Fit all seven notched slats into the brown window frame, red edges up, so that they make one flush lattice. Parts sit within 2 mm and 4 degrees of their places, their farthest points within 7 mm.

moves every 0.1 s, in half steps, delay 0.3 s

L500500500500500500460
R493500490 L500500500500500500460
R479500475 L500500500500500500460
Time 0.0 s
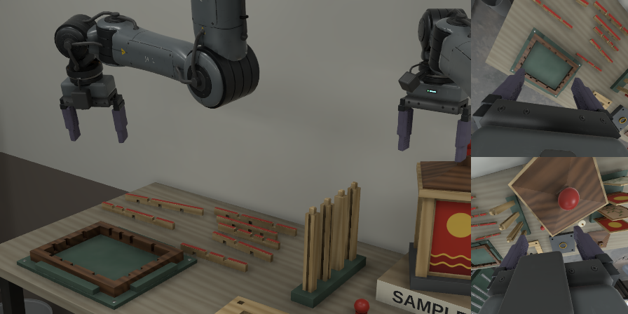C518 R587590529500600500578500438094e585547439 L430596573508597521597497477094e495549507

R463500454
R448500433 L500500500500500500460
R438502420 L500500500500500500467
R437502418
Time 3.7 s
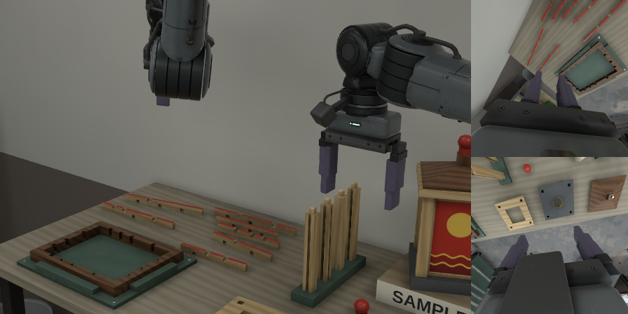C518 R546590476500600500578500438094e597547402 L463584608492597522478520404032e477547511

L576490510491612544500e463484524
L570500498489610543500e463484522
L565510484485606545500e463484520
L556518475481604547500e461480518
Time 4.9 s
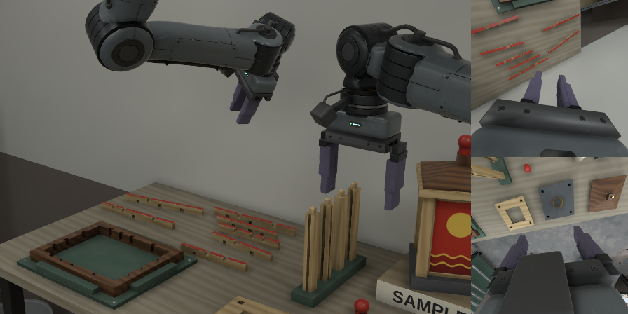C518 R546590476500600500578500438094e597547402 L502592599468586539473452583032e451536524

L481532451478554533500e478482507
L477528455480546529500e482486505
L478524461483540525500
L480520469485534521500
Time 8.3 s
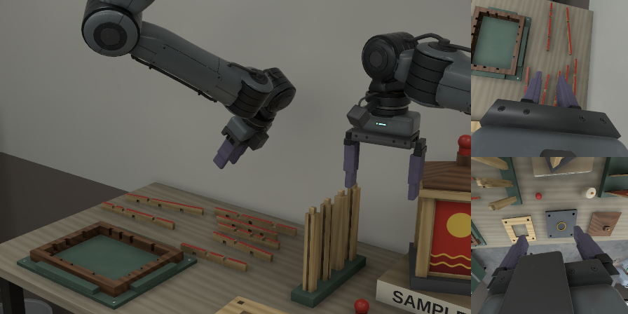C518 R559598499500600500586500449094e620553434 L494616591454581537562500578032e447532537

R500538500e500540500 L500538500e500540500
R500540500e500540500 L500542498e500540500
R500538500e500540500 L500540500e500540500
R500538500e500540500 L500538502e500540500
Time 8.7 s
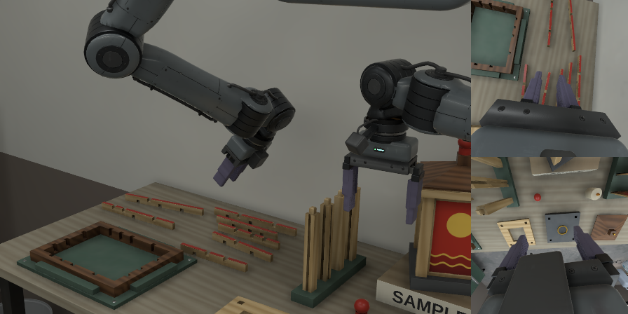C518 R559608499500600500586500449094e620562433 L494625591454581537562500578032e448542536

R500540500e500540500 L500538500e500540500
R500538500e500540500 L500538498e498538500
R500534500e500540502 L500534500e498536502
R500524500e500538502 L500524502e495532505
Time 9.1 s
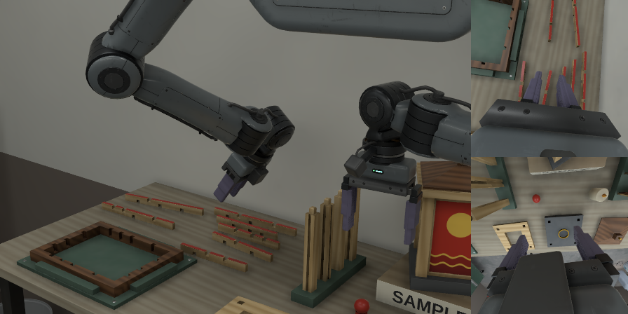C518 R559617499500600500586500449094e620571433 L494635591454581537562500578032e448551536

R500510500 L500510500
hold
hold
hold
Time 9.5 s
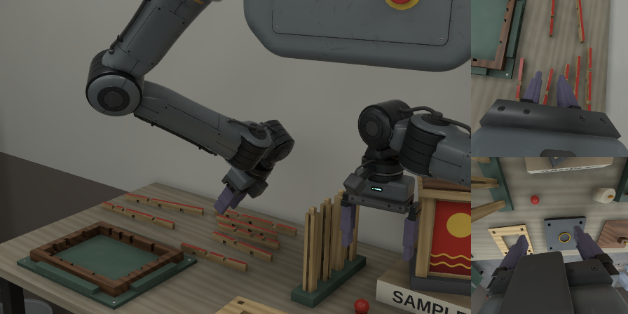C518 R559623499500600500586500449094e620579433 L494641591454581537562500578032e447559537

hold
L517506505
L538512512502500502500
L560516518
L571518524504500503500
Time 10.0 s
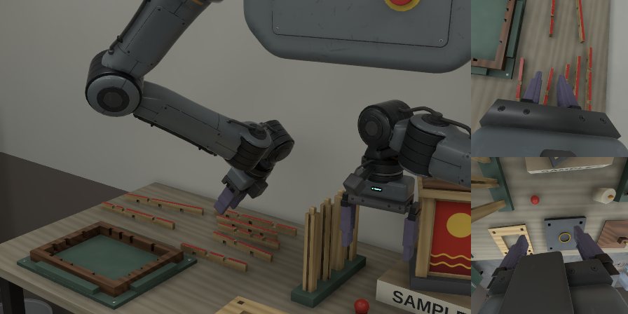C518 R559623499500600500586500449094e620580434 L494641590454581537562500578032e447559537

L560518516501500504500
L542512512502500502500
L519506506
hold
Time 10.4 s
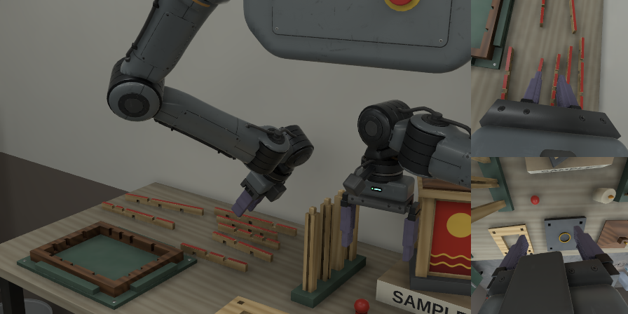C518 R559623499500600500586500449094e620580434 L506644594453580538562500578032e457564544

hold
hold
hold
L493510505
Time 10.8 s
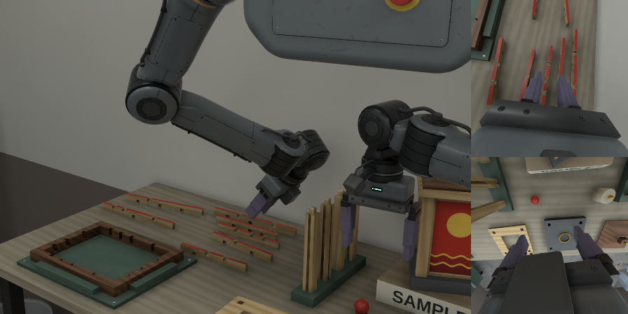C518 R559623499500600500586500449094e620580434 L511646596452579538562500578032e463565547

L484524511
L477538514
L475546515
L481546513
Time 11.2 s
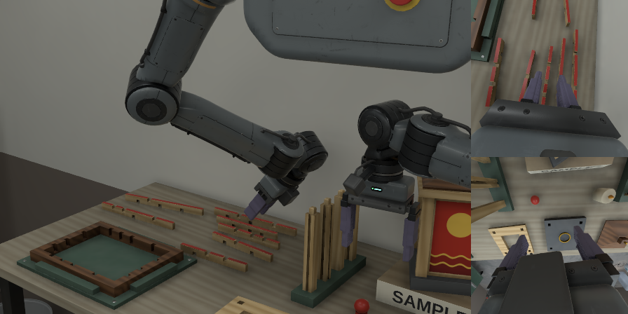C518 R559623499500600500586500449094e620580434 L510647597452579538562500578032e463566546

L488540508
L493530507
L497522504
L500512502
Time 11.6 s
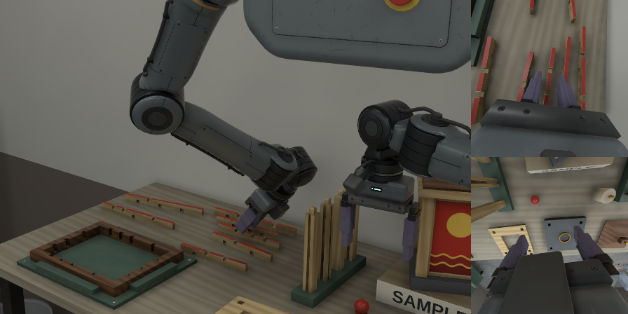C518 R559623499500600500586500449094e620580434 L505657600452579538562500578032e465569542

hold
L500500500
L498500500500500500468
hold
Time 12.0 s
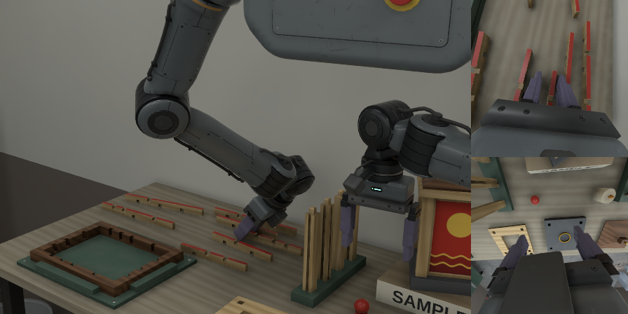C518 R559623499500600500586500449094e620580434 L505661600452579538562500578032e467571540

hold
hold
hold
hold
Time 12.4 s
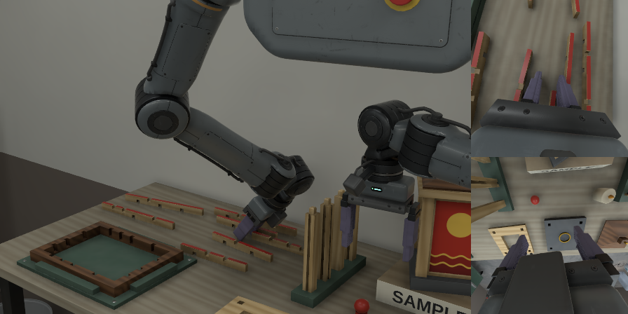C518 R559623499500600500586500449094e620580434 L505661600452579538562500578032e467571540

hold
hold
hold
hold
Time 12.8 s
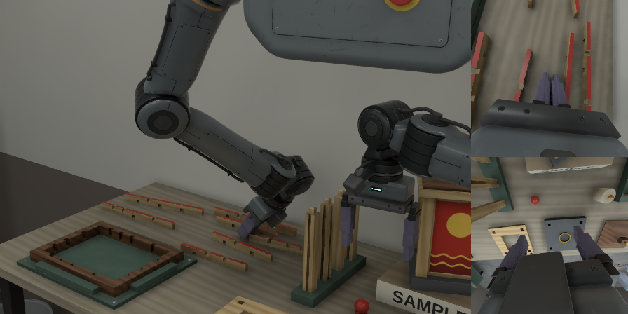C518 R559623499500600500586500449094e620580434 L505661600452579538562500578008e467571540

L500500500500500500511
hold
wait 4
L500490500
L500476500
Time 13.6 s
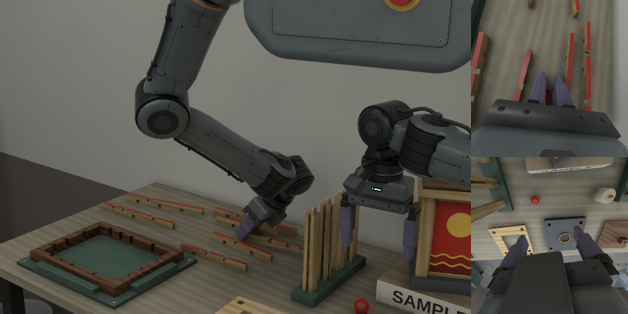C518 R559623499500600500586500449094e620580434 L505661600452579538562500578019e467571540

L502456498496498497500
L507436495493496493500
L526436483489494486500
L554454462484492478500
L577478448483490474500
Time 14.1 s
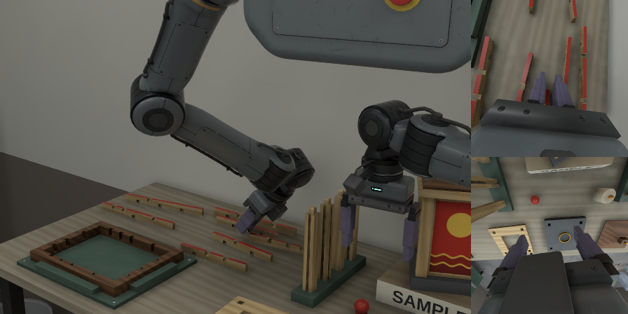C518 R559623499500600500586500449094e620580434 L505656600452580537562500579019e464569540

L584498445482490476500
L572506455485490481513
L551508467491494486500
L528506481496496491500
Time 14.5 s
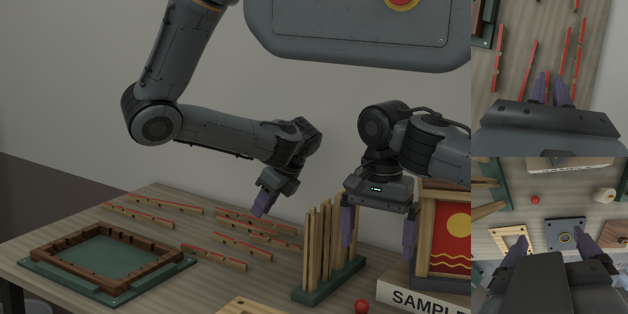C518 R559623499500600500586500449094e620580434 L516645593464590525557500582019e464573531

L512504492
L502500498
hold
hold
